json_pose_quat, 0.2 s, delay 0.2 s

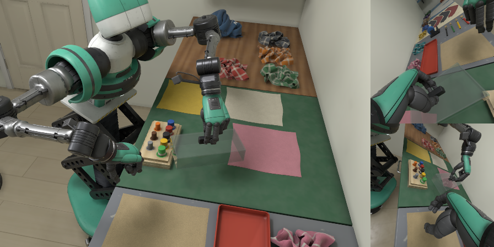R 447 -398 977, 0 1 -100, 24 97 1, 33, tips 15 23 125, 23 71 126, 6 71 125, -10 40 66, -21 39 59. L 572 -142 987, 1 0 -100, -69 72 -1, 10, tips 15 -32 124, 24 -57 125, 6 -57 125, -10 -42 56, -22 -42 51. Base. Camera 889 -875 1643, -38 70 -60, 86 51 5
{"right": {"position": [0.447, -0.398, 0.977], "rotation": [0.002, -0.120, -0.993, -0.004], "gripper": 0.033, "thumb": [0.015, 0.023, 0.125], "index": [0.023, 0.071, 0.126], "middle": [0.006, 0.071, 0.125], "ring": [-0.010, 0.040, 0.066], "little": [-0.021, 0.039, 0.059]}, "left": {"position": [0.572, -0.142, 0.987], "rotation": [0.003, -0.373, 0.928, -0.003], "gripper": 0.010, "thumb": [0.015, -0.032, 0.124], "index": [0.024, -0.057, 0.125], "middle": [0.006, -0.057, 0.125], "ring": [-0.010, -0.042, 0.056], "little": [-0.022, -0.042, 0.051]}, "base": [0.000, 0.000, 0.000]}

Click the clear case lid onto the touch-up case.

{"right": {"position": [0.446, -0.398, 0.977], "ring": [-0.010, 0.041, 0.066], "little": [-0.021, 0.040, 0.059]}, "left": {"position": [0.534, -0.138, 0.989], "rotation": [-0.001, -0.476, 0.880, -0.002], "gripper": 0.000, "thumb": [0.018, -0.060, 0.112], "index": [0.021, -0.043, 0.119], "middle": [0.005, -0.044, 0.118], "ring": [-0.011, -0.042, 0.056]}}
